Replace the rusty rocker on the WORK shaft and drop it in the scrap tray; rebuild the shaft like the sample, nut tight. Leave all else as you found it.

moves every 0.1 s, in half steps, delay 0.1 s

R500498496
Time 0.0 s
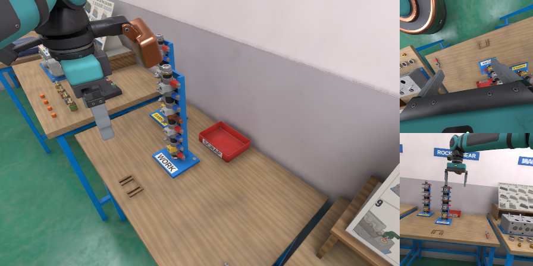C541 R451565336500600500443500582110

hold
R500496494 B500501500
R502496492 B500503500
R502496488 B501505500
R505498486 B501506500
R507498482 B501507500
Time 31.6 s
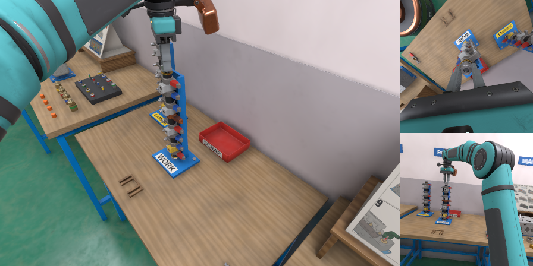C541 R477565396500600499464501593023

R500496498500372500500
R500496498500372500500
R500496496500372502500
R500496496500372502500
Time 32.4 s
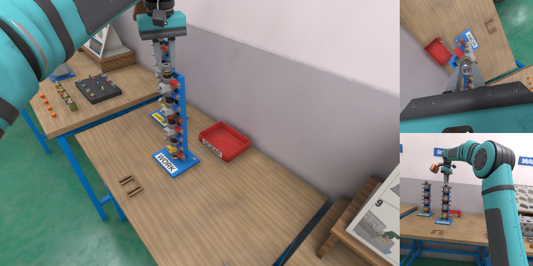C541 R477565396501600500410500457023

R500494498500372500500
R500494498500372500500
R500494498500372500500
R500494496500372500500
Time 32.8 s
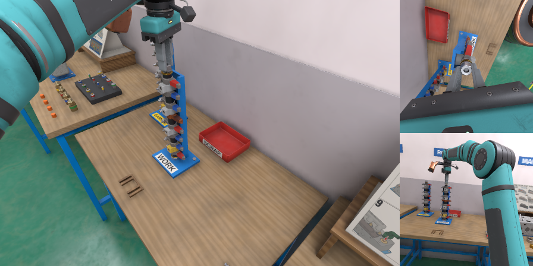C541 R477565396500600500469500405023

R500492496500372500500
R500492498500372500500
R500492498500380500500
R500492498500394500500
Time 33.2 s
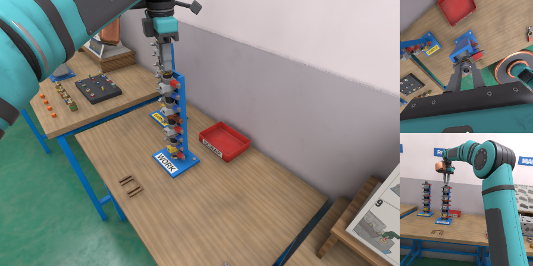C541 R477565396500600500548500412023

R500490498500422498500
R500490498500458498500
hold
R500490498500498500500
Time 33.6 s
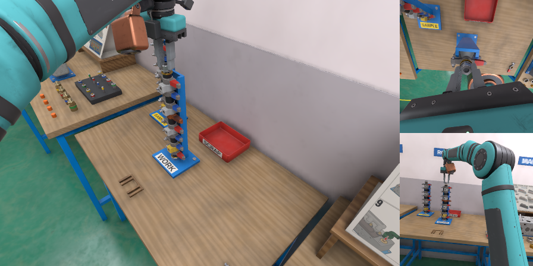C541 R477565396500600500586500449023

hold
hold
R500490498502500498515
hold
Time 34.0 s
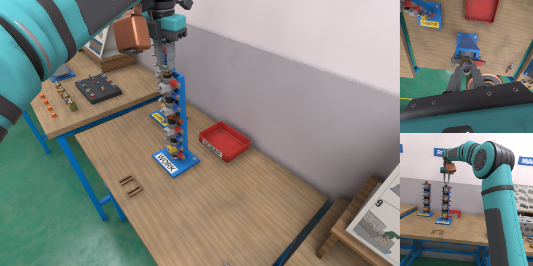C541 R477565396499600499587500450023

hold
R500498496500502500500
R500498496500514500500
R498498496500540500500
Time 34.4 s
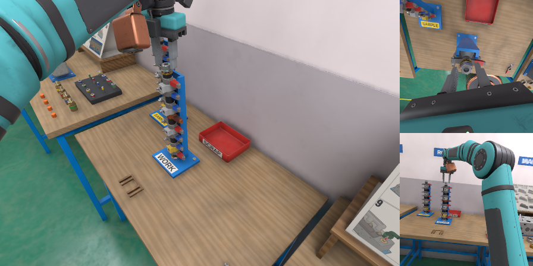C541 R477564396500600500587500450038

R498496498500574500500
R498498498500602500500
R500498498500620500500
R500498496500626500500
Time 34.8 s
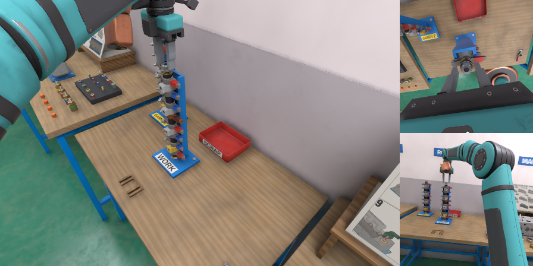C541 R477564396500600500561500421038

R500498496502628500500
R500498496502628500500
R500496496502628500500
R500496496500628500500
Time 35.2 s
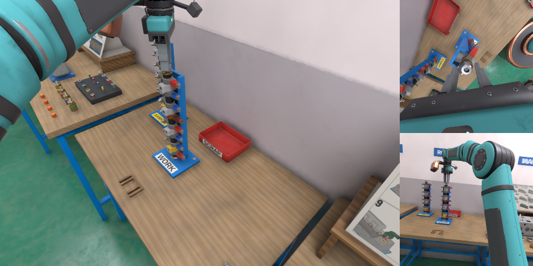C541 R477565396500600500485500401038

R498498498500628500500
R498498498502628500500
R498498498502628500500
R500496496502628500500
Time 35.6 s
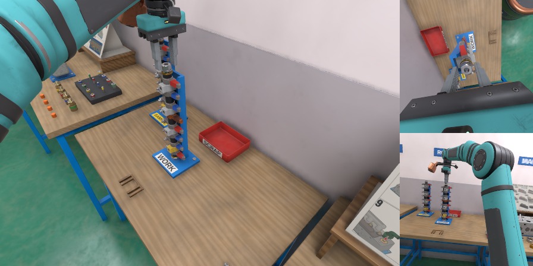C541 R477565396500600499418500443038

R500498496500628500500
R500498496500628498500
R498498496500628498500
R498496498500628498500
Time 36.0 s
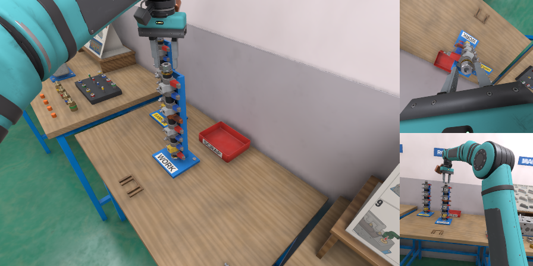C541 R477565396500600499402500521038

R498496498500628500500
R500498498500628500500
R500498496500628500500
R500498496500628498500
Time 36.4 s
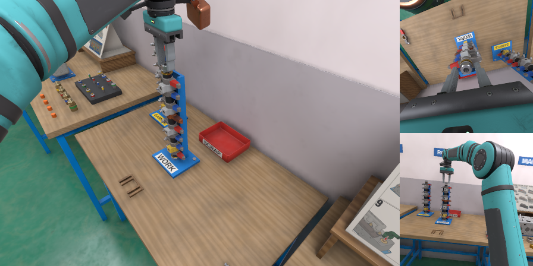C541 R477565396499600500448500586038

R498496496500628498500
R498498498500628498500
R498498498500628500500
R500498498500622500500
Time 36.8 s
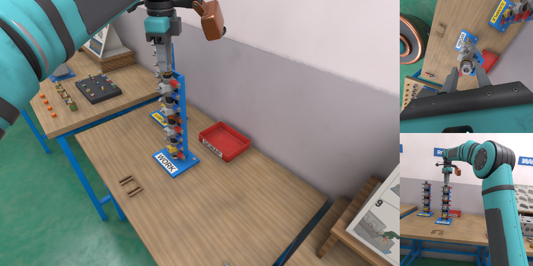C541 R477565396500600500527500596038

R500498496500608502500
R500496496500582500500
R500496496498546500500
hold
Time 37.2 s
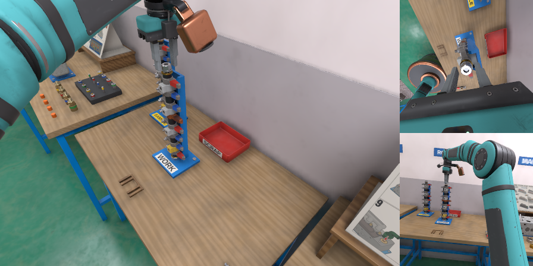C541 R477565396500600501583500556038

hold
hold
hold
R498498498502500500462
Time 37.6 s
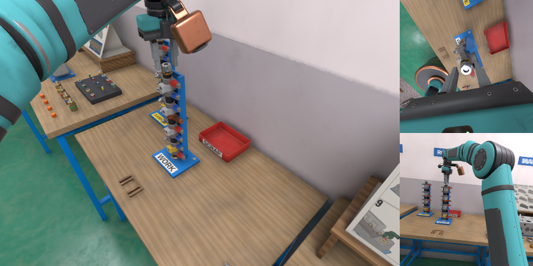C541 R477565396500600499587500550038

hold
hold
hold
R500496496500490500500
R500496496500464500500
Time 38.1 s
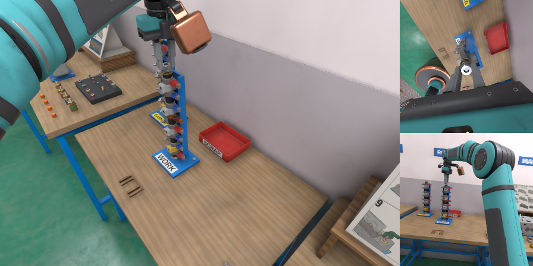C541 R477565396500600500587500550023

R500496496500434500500
R500496496500402500500
R500496496500384500500
R500496496500374500500
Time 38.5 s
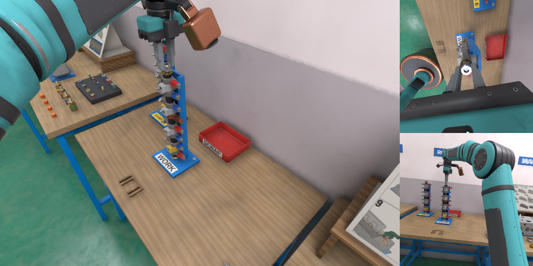C541 R477565396500600500556500583023

R500496496500372500500
R500496496500372500500
R500496496500372500500
R500496496500372500500
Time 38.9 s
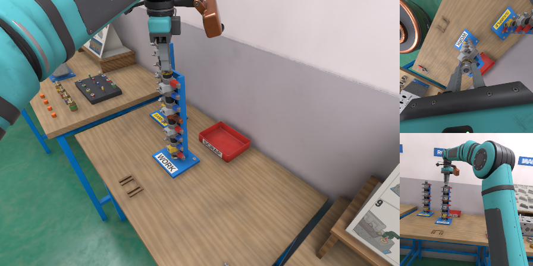C541 R477565396500600500478500598023

R500496496500372500500
R500496496500372500500
R500496496500372500500
R500496496500372500500
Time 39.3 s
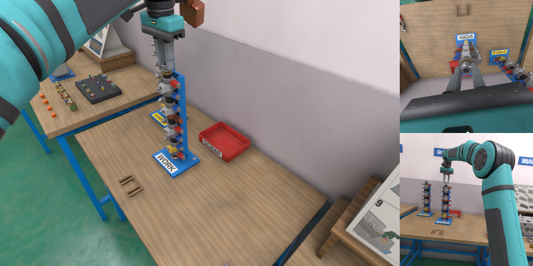C541 R477565396500600500420500560023

R500496498500372500500
R500496498500370500500
R500496498500370500500
R500496496500372500500
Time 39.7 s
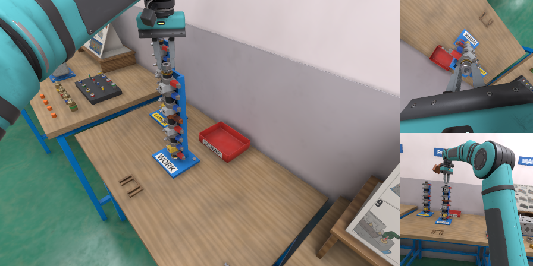C541 R477565396500600500404500472023

R500496496500372500500
R500494496500372500500
R500494496500372500500
R500494498500372500500
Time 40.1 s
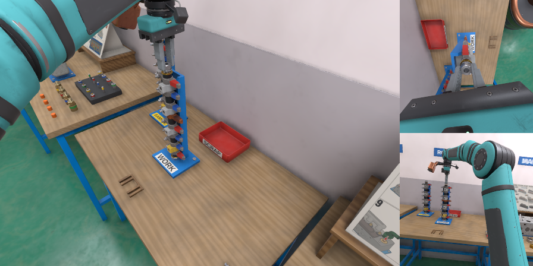C541 R477565396500600500455500411023

R500492498500372500500
R500492498500372500500
R500492498500378500500
R500492496500394500500
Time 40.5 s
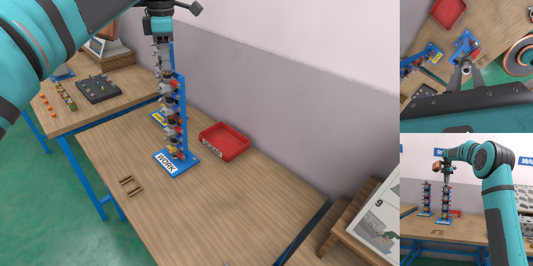C541 R477565396500600500524500403023

R498494498500422498500
R498496498500456498500
hold
hold
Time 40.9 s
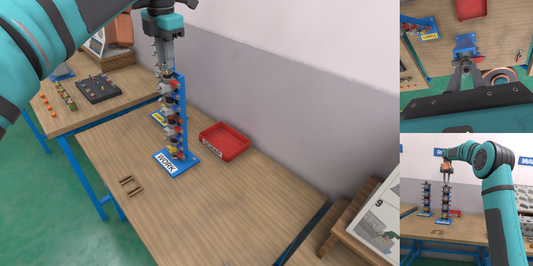C541 R477564396500600500572500430023

hold
R502470494
R509450486500502500500
R530460463500504500500
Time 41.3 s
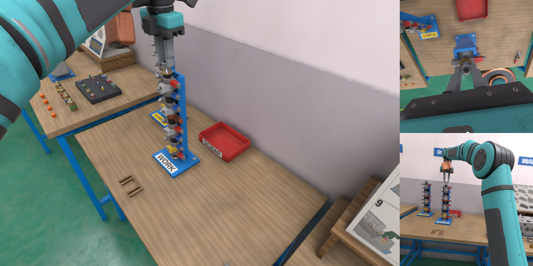C541 R477562396500600500572500430023

R552498440500508500500
R569532421500510500500
R573546415502512500500
R573556415500512500500
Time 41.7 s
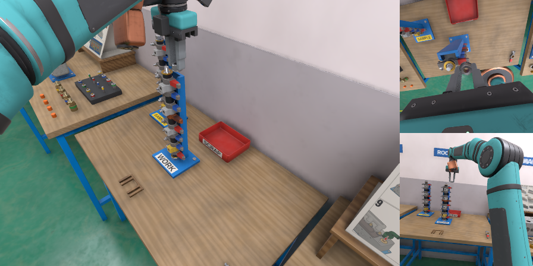C541 R488563384500600500568500426023

R571560417500512500500
R567570425498510500500
R559584434500512498500
R542600452500512498500
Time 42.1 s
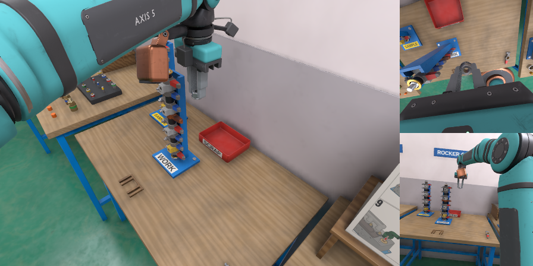C541 R499574371499600500563501422023

R525612469500512498500
R511616486498512500500
R500620500500512500500
R494622506500512500500
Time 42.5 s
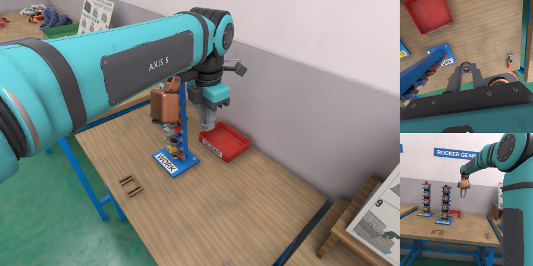C541 R504598367500600500556500417023

R492622508500510500500
R492620508500510500500
R492620508500510500500
R492622508502510500500
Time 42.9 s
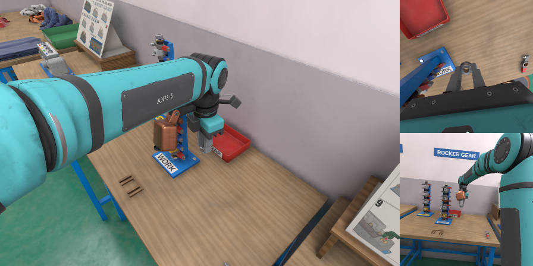C541 R503618368500600500551500414023

R492622508502510500500
R494616506500510500500
R494608506500508500500
R496594502
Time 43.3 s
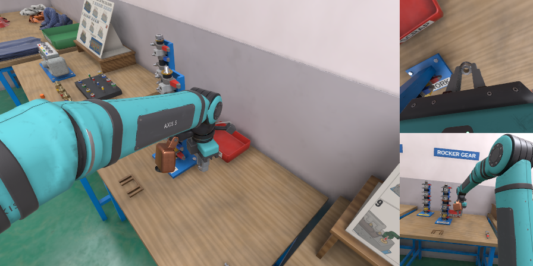C541 R501643370501600500545499411023

R498578500
R500554498
R500534498
R498514498
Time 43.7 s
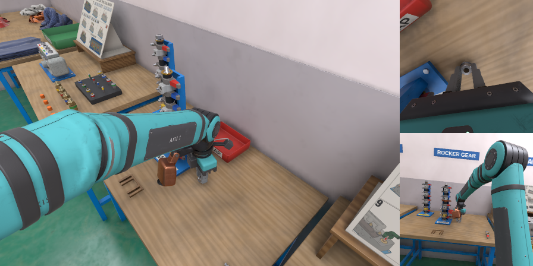C541 R501655371500600500544500410023

hold
hold
hold
R500500498500500500515
hold
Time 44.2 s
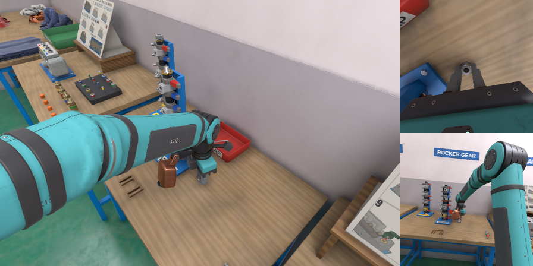C541 R501656371501600500544500410025

hold
hold
R500480498
R500452498
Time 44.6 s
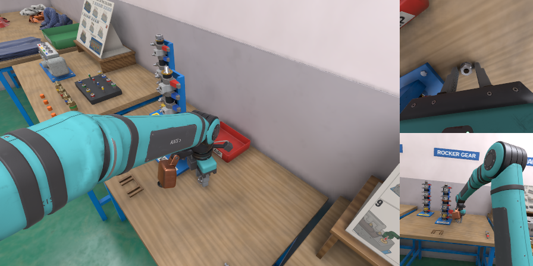C541 R501656371501600500544500410038

R498418498
R498390498500498500500
R498374498500496500500
R500366498500492500500
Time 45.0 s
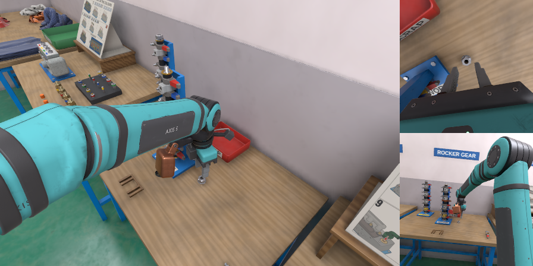C541 R501642371501600500545500411038

R498364496500492500500
R498364496500492500500
R498364496500492500506
R498364498500492500500
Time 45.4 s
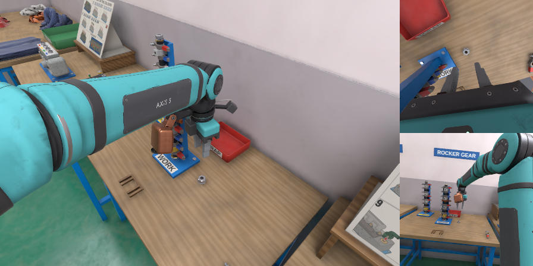C541 R501614370500600500550500413039

R498366498500492500500
R498366498500492500500
R498366496500492500500
R498364496500492500500
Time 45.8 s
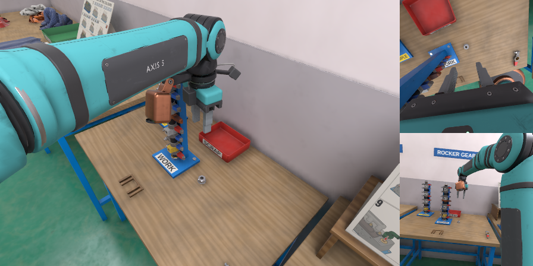C541 R501593370500600500554500416044

R496366500500492500500
R490366506500492500500
R477378521500492500500
R456396544500490500500
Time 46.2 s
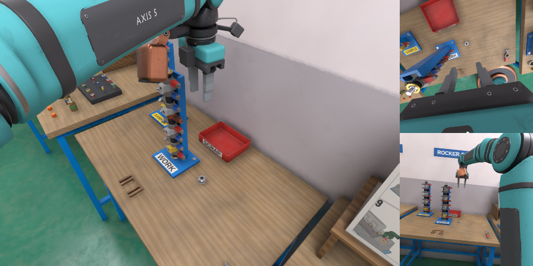C541 R499566371500600500558500419044

R435428567500490500500
R421458585500490500500
R414486593500492500500
R416504593502492500500
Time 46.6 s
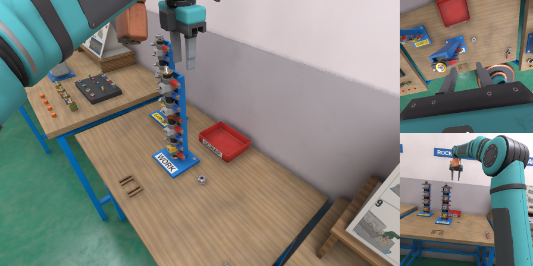C541 R488557383501600500563499422044

R431524573502494500500
R458544542
R481556515
R496554502
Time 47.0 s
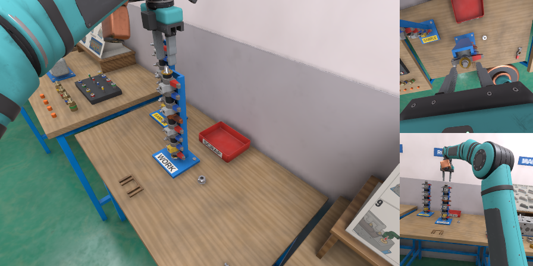C541 R477562396501600500565499424044

R498538498
hold
hold
hold
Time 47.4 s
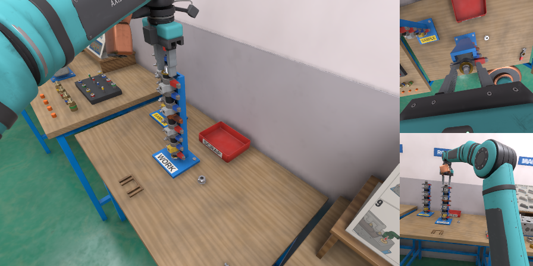C541 R477569396501600500565500424044

R500498498500500502460
R500498498500500500460
R500498496500500500469
hold
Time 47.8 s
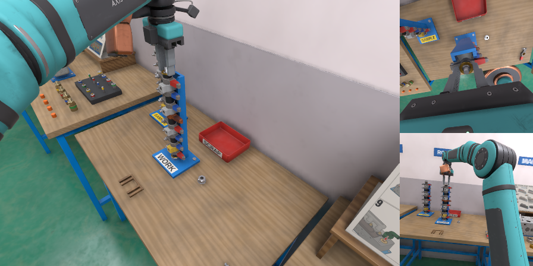C541 R477569396500600500565500424030

R500494496
R498472498
R496448494
R479448477500500500500
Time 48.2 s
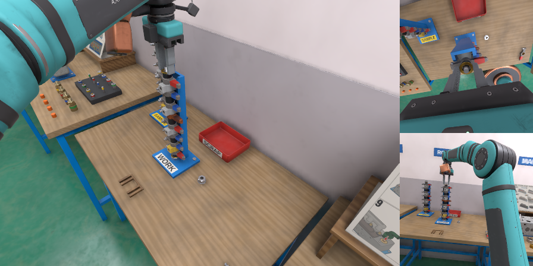C541 R477565396500600500565500424030

R460474454
R442514438
R435548427
R435572425
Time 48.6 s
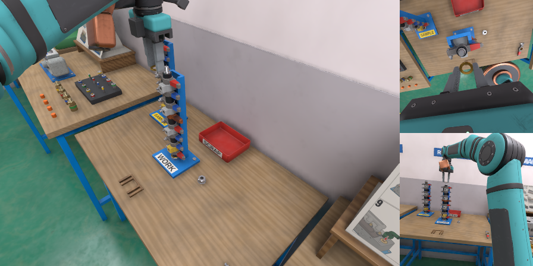C541 R468566387501600500565500424030

R441582426
R449588430
R459594434
R472602441
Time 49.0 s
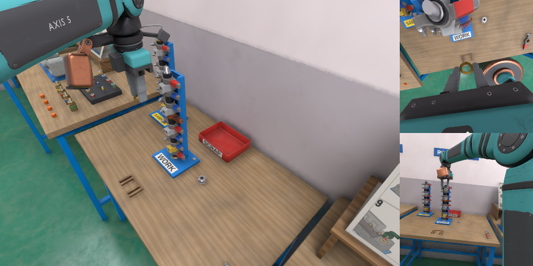C541 R459580375501600500565500424030

R482606445
R490610448
R494612450
R496612450
